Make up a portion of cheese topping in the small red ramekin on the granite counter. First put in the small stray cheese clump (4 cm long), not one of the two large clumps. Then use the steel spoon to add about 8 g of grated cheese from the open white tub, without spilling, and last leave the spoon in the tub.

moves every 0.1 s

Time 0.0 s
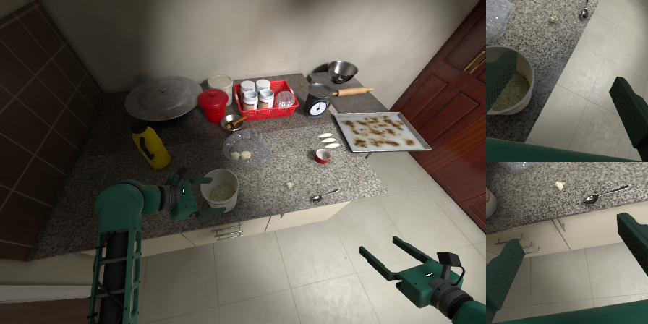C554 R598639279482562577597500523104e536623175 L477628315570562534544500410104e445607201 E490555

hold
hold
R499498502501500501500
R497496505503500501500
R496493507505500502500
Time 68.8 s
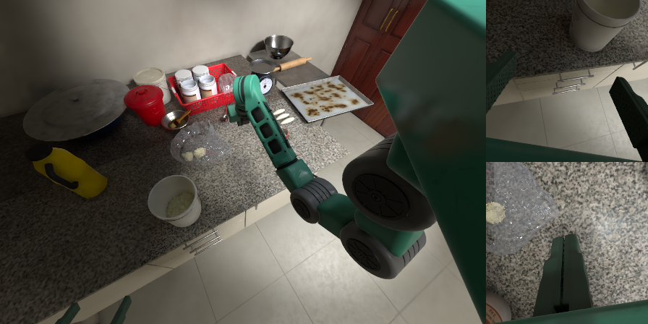C556 R494640393489593536595500531000e547617296 L416630239492562578599500511104e512607170 E420556

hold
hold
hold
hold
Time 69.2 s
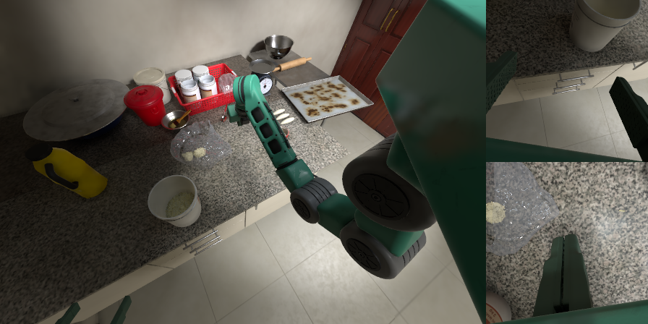C556 R494640393489593536595500531000e547617296 L416630239492562578599500511104e512607170 E420556

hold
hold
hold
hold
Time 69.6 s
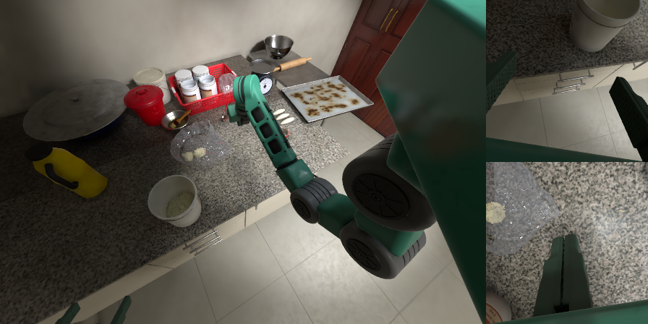C556 R494640393489593536595500531000e547617296 L416630239492562578599500511104e512607170 E420556

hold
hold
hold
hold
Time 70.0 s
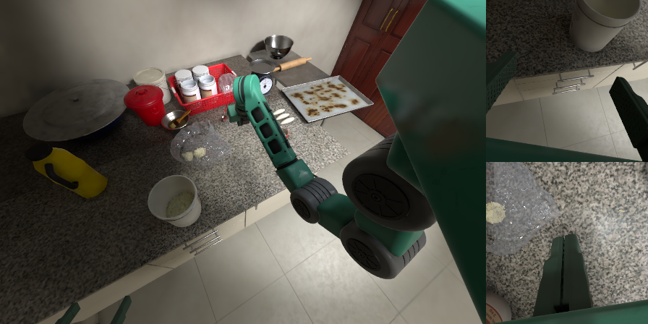C556 R494640393489593536595500531000e547617296 L416630239492562578599500511104e512607170 E420556

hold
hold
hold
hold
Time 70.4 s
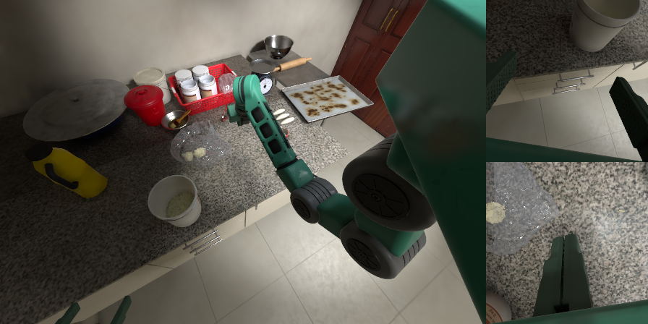C556 R494640393489593536595500531000e547617296 L416630239492562578599500511104e512607170 E420556

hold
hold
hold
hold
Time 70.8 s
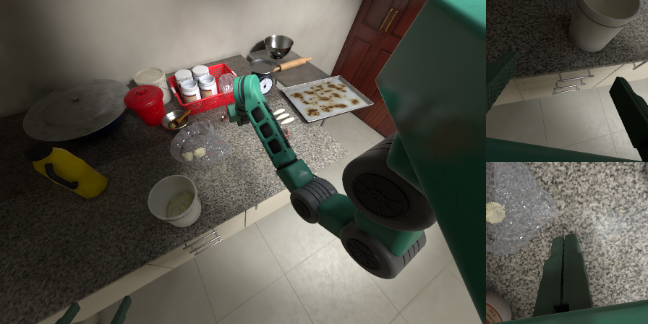C556 R494640393489593536595500531000e547617296 L416630239492562578599500511104e512607170 E420556

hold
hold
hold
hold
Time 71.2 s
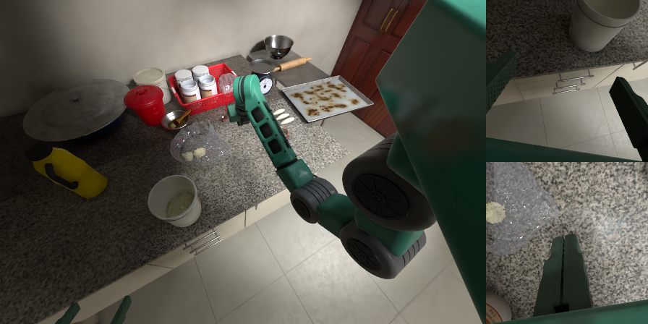C556 R494640393489593536595500531000e547617296 L416630239492562578599500511104e512607170 E420556

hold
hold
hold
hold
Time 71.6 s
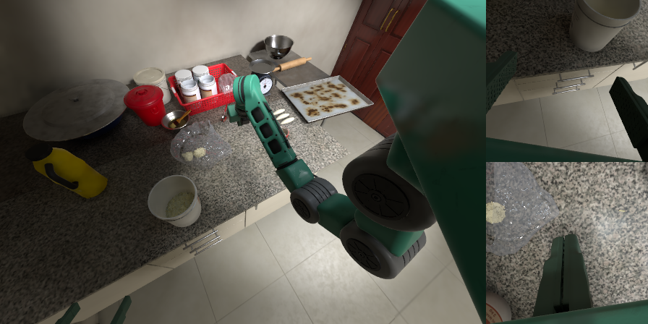C556 R494640393489593536595500531000e547617296 L416630239492562578599500511104e512607170 E420556

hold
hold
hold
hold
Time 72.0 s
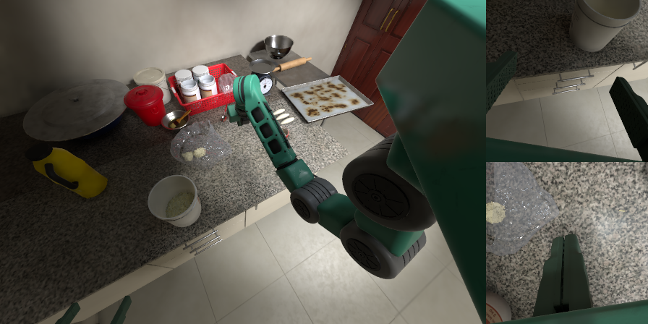C556 R494640393489593536595500531000e547617296 L416630239492562578599500511104e512607170 E420556

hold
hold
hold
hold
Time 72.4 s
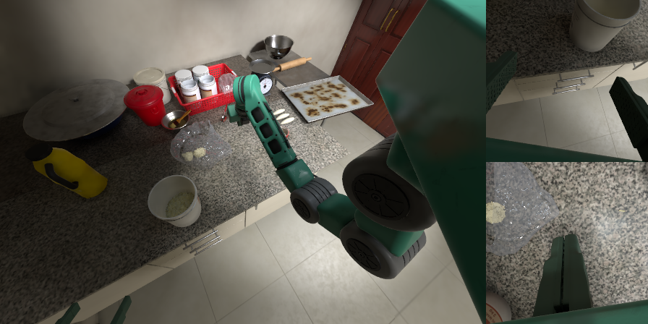C556 R494640393489593536595500531000e547617296 L416630239492562578599500511104e512607170 E420556

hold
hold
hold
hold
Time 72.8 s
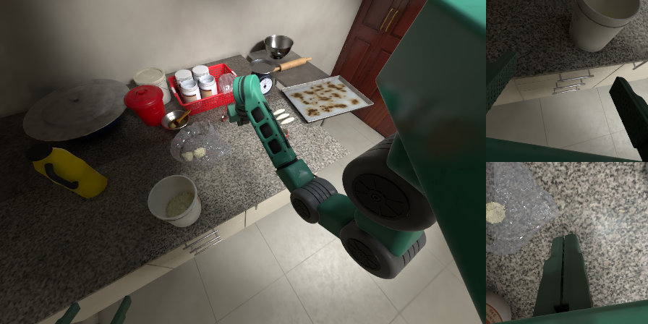C556 R494640393489593536595500531000e547617296 L416630239492562578599500511104e512607170 E420556

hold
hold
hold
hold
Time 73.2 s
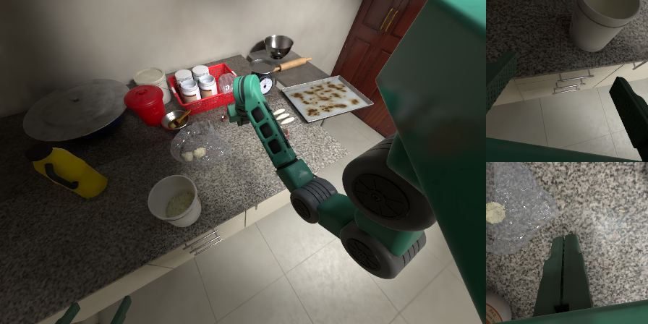C556 R494640393489593536595500531000e547617296 L416630239492562578599500511104e512607170 E420556

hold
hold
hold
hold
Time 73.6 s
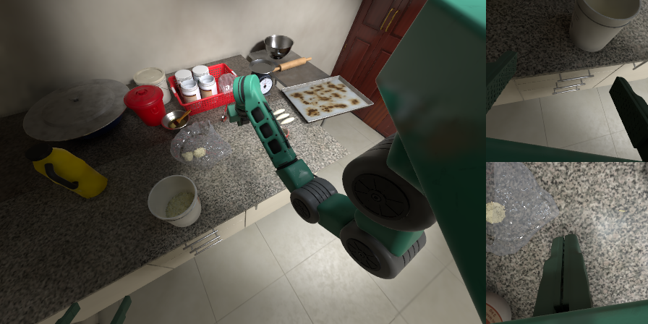C556 R494640393489593536595500531000e547617296 L416630239492562578599500511104e512607170 E420556

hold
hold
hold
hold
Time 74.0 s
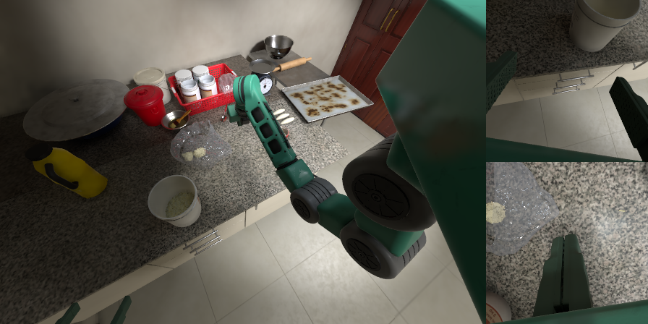C556 R494640393489593536595500531000e547617296 L416630239492562578599500511104e512607170 E420556

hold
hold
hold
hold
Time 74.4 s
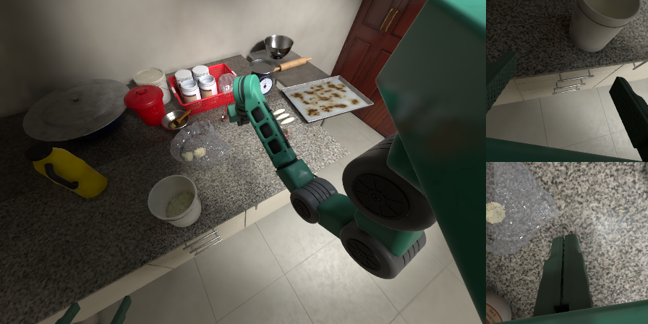C556 R494640393489593536595500531000e547617296 L416630239492562578599500511104e512607170 E420556

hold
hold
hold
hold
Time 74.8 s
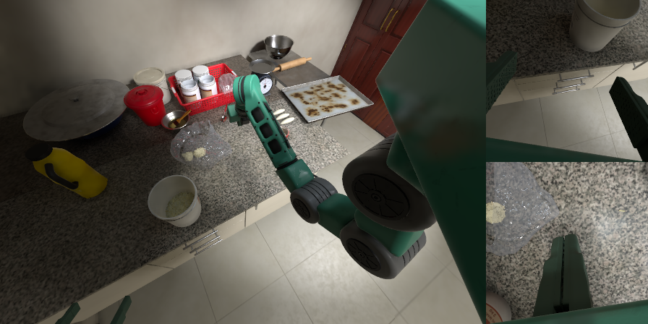C556 R494640393489593536595500531000e547617296 L416630239492562578599500511104e512607170 E420556

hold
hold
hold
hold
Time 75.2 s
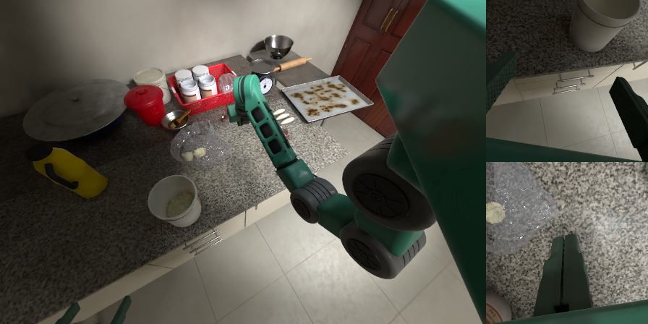C556 R494640393489593536595500531000e547617296 L416630239492562578599500511104e512607170 E420556

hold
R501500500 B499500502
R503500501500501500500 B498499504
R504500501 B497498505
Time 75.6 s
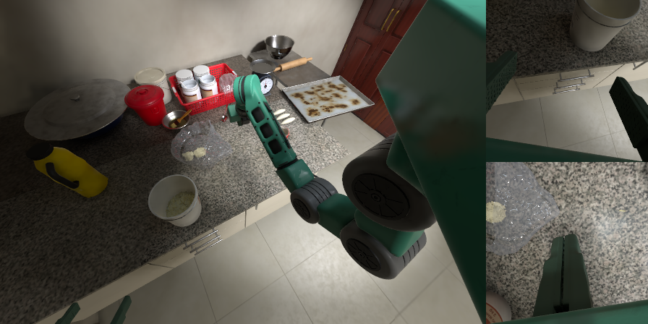C556 R494640393489593536595500531000e547617296 L416630239492562578599500511104e512607170 E420556

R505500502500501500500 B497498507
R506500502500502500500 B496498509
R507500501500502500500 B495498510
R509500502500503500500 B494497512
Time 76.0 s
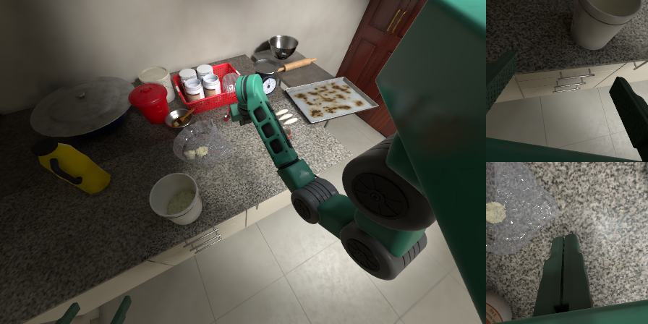C555 R500640397490593536596500528000e551617298 L419630243492562578599500510104e515607173 E420556

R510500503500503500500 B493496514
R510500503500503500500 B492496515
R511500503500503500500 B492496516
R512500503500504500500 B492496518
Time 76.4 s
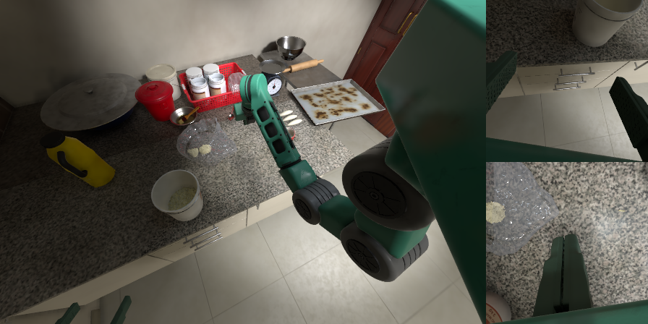C555 R504640398491593536597500524000e552617298 L419630242492562578599500511104e515607173 E420556

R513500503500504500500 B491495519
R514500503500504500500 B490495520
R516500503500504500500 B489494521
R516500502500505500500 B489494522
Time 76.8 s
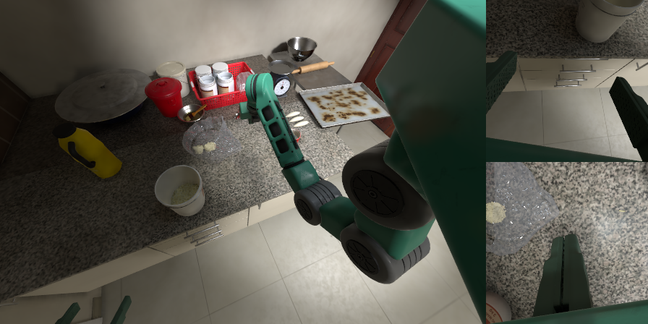C557 R504638395493593537598500519000e548616294 L414628238491562578599500511104e512605169 E420556

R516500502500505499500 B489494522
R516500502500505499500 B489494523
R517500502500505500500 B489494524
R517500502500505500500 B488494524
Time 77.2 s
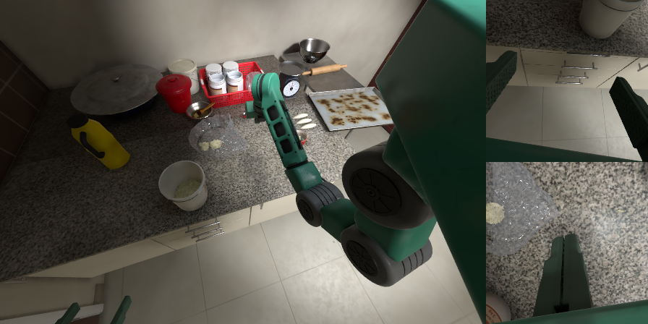C556 R513639396496593537599500512000e552618293 L417629237490562578599500512104e515606169 E420556

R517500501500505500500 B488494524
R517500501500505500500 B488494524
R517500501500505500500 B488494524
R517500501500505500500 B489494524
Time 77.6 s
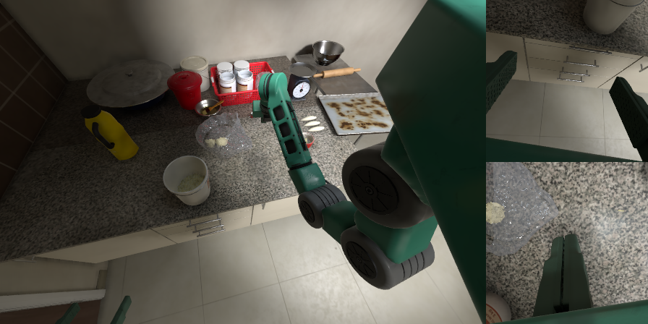C556 R523640400498593537600500505000e556619295 L421630239490562578599500513104e519607172 E420556

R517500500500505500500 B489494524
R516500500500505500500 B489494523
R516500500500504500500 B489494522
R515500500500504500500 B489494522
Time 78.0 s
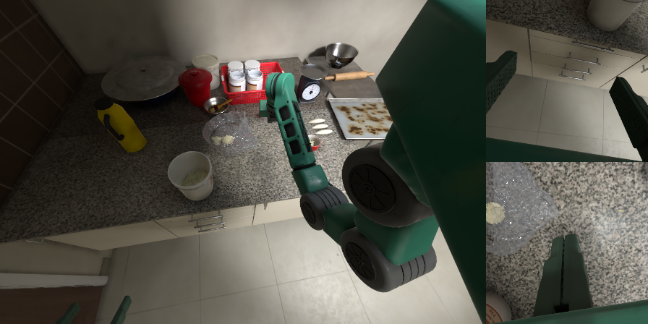C556 R531639400501593538600500498000e557618294 L420629241491562578599500512104e517606173 E420556

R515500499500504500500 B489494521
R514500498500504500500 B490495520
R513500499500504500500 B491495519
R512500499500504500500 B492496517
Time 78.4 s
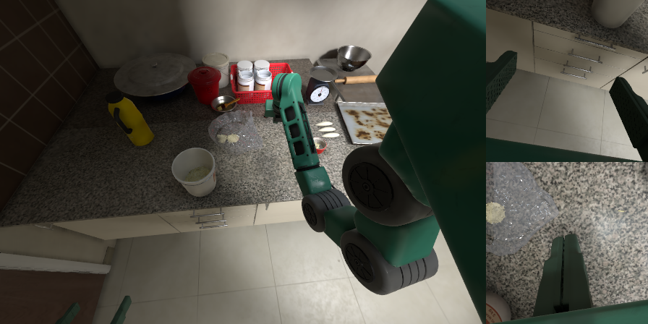C556 R535640400503593537600500492000e557619293 L419630241490562578599500512104e516607173 E420556

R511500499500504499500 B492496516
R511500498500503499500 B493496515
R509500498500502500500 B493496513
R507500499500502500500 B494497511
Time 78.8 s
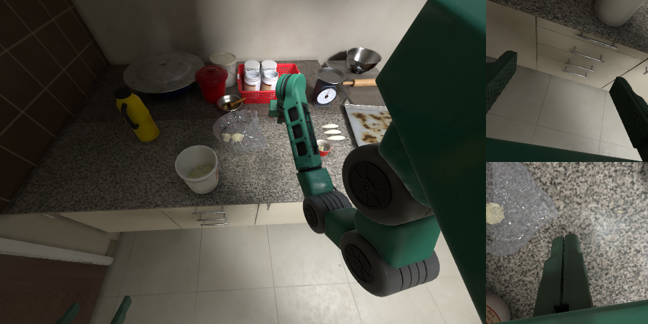C556 R537641398505593537599499488000e556620290 L418631237490562578599500513104e516608171 E420556

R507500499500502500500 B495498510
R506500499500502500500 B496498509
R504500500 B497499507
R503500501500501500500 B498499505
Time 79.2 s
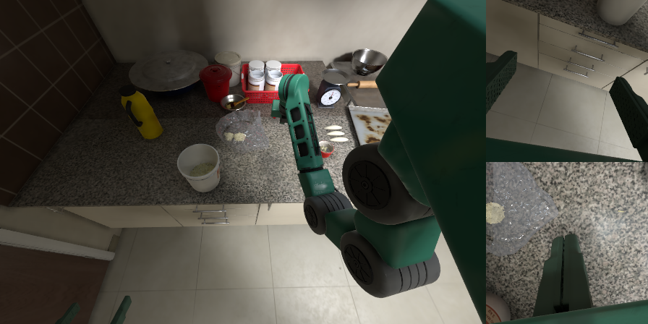C556 R540641397506593537599499486000e556620289 L418631238490562578599500513104e516608171 E420556

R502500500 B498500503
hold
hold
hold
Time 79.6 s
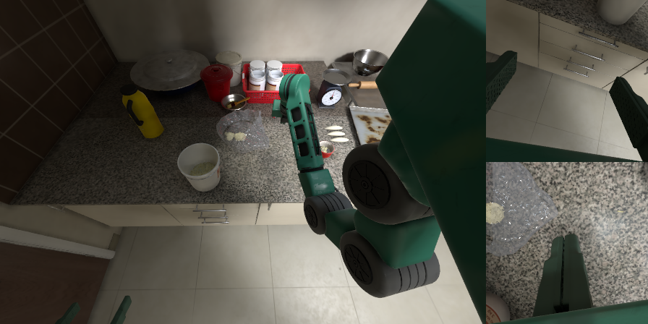C555 R546637399506593537599499485000e561617291 L422628240490562578599500513104e520604173 E420556

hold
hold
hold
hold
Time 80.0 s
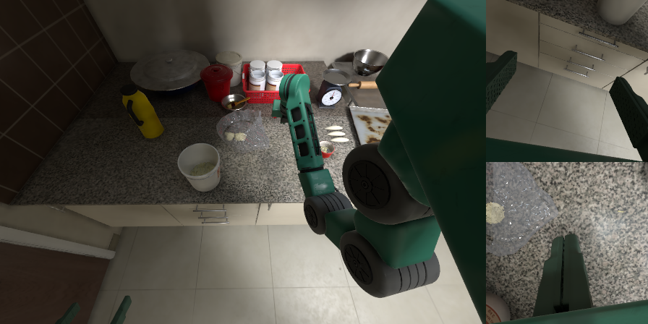C555 R546637400506593537599499485000e561617291 L422628240490562578599500513104e520605173 E420556

hold
hold
hold
R502496513502502499538
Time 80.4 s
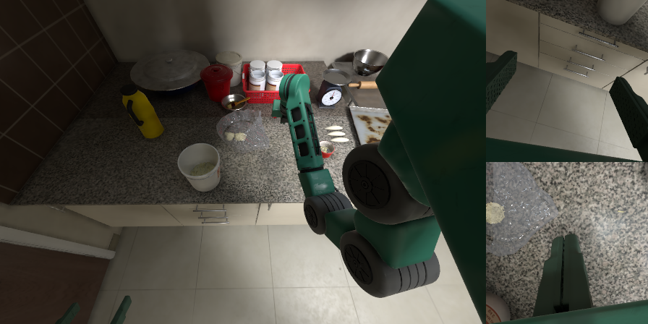C555 R546637400506593537599499485000e561617291 L422628240490562578599500513104e520605173 E420556

R503492527505503498500
R504487541507505498500
R506485549509506497500
R507483554510507497500
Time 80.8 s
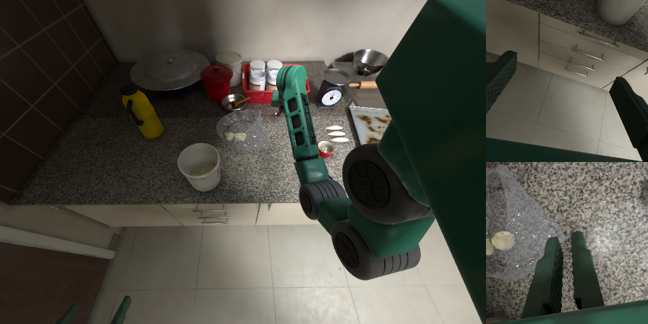C555 R547633415512589545598498478016e558616303 L422628240490562578599500513104e520605173 E420556

R506483554510506497500
R506483554510506497500
R507483553510507497500
R507483553510507497500
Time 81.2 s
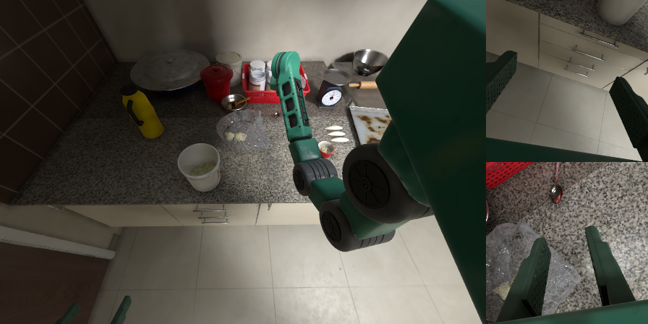C555 R550626438520581554595498468038e555612318 L422628240490562578599500513104e520605173 E420556

R506482554510506496500
R506482553510506496500
R506483552511506497500
R506484548510506497500
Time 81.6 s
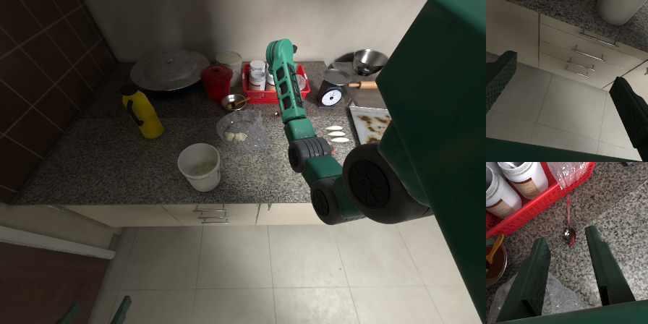C555 R552619458528573562592498460038e552605333 L422628240490562578599500513104e520605173 E420556

R506485544509506497500
R504488533507504498500
R503493521505502499500
R501498510
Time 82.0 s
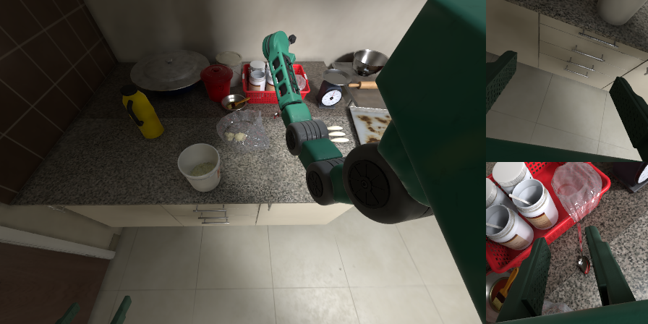C555 R554614475536565567588500453038e550598343 L422628240490562578599500513104e520605173 E420556

hold
hold
hold
hold
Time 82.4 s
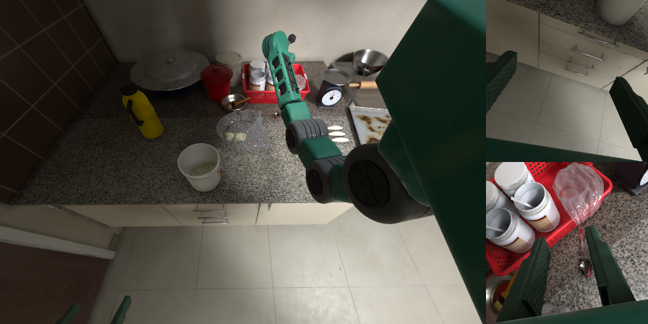C555 R554614476536565568588500453038e550598344 L422628240490562578599500513104e520605173 E420556

hold
hold
hold
hold
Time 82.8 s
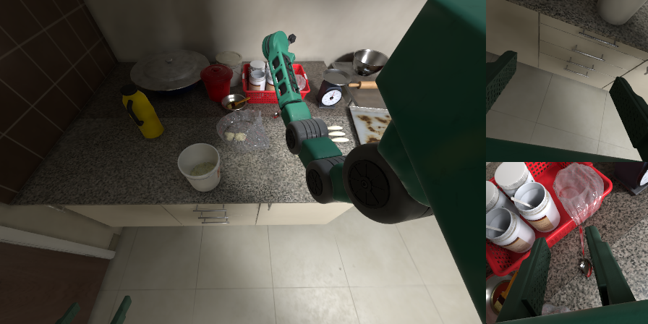C555 R554614476536564568588500453038e550598343 L422628240490562578599500513104e520605173 E420556

hold
hold
hold
hold
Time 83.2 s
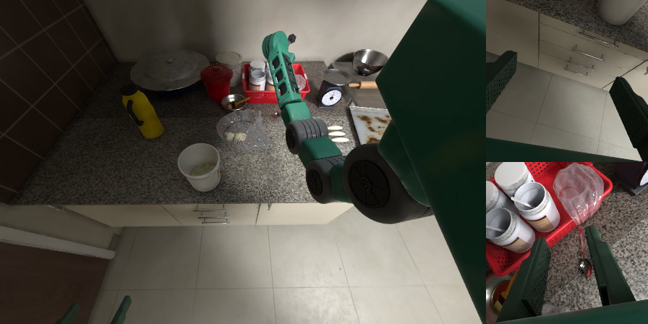C555 R554614476536564568588500453038e550598343 L422628240490562578599500513104e520605173 E420556

hold
hold
hold
hold
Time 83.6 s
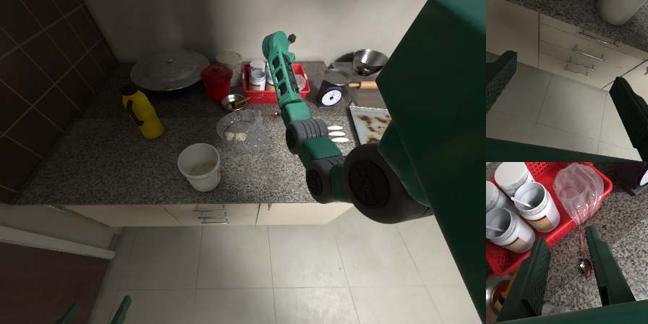C555 R554614476536564568588500453038e550598343 L422628240490562578599500513104e520605173 E420556

hold
hold
hold
hold
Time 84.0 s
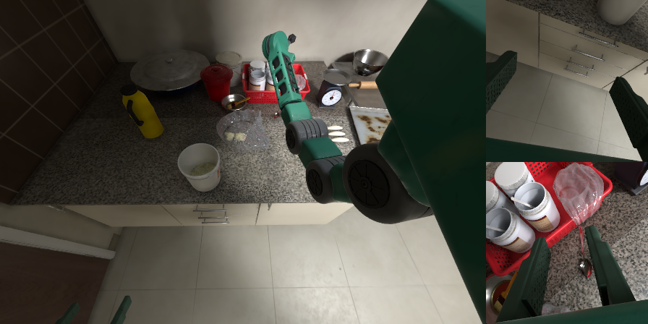C555 R554614476536564568588500453038e550598343 L422628240490562578599500513104e520605173 E420556

hold
hold
hold
hold
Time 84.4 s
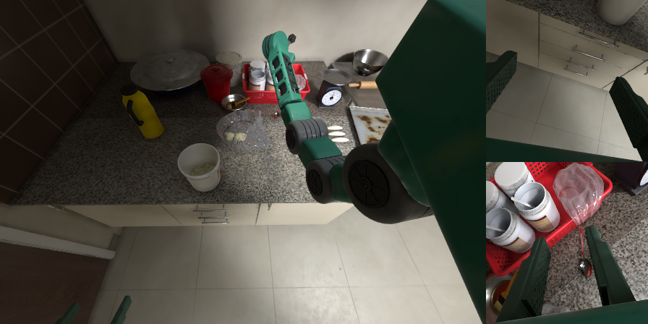C555 R554614476536564568588500453038e550598343 L422628240490562578599500513104e520605173 E420556

hold
hold
hold
hold
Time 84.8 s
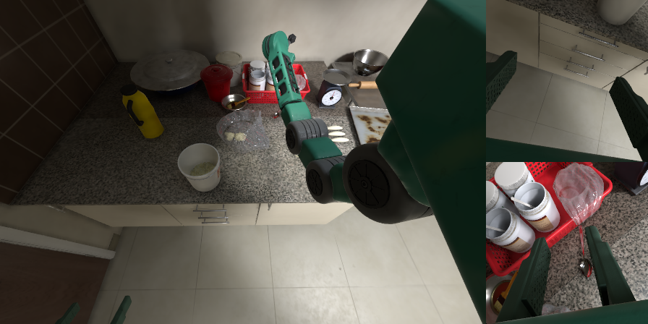C555 R554614476536564568588500453038e550598343 L422628240490562578599500513104e520605173 E420556

hold
hold
hold
hold
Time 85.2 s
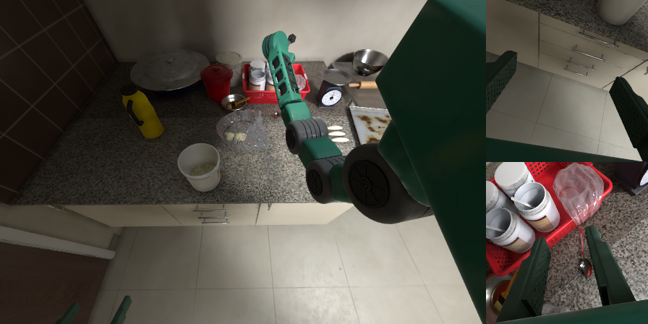C555 R554614476536564568588500453038e550598343 L422628240490562578599500513104e520605173 E420556

hold
hold
R501502500 L500502500
R501506500e500504500 L500507500e500507500
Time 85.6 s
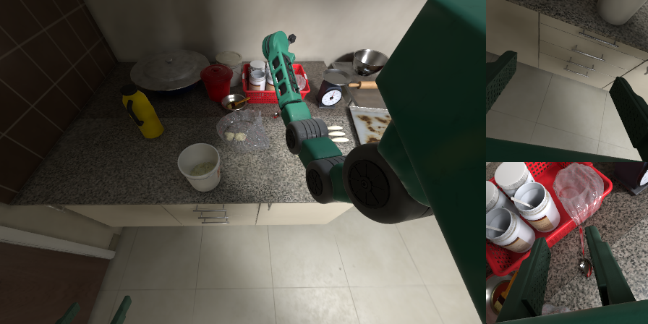C555 R554614476536564568588500453038e550598343 L422628240490562578599500513104e520605173 E420556

R500512500e500511500 L500512500e500513500
R500517500e499516500 L500517500e500517500
R500521500e500518500 L500520500e500518500
R500522500e500519499 L500522500e501518500
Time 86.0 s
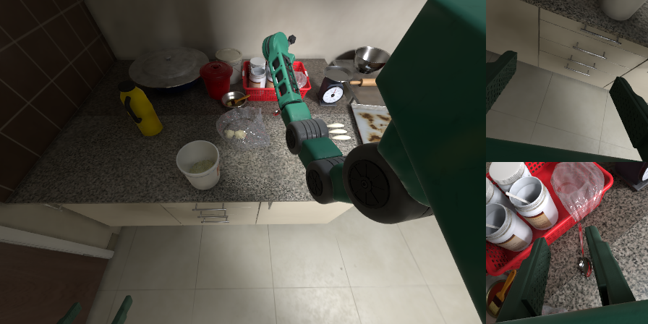C556 R553617472536564567588500452038e548600340 L419631239491562578599500511104e515607170 E420556

R500521500e500519500 L500520500e501518500
R500518500e500518500 L500518500e500518500
R500517500e500518500 L500517500e500518500
R500517500e500517500 L500517500e500518500
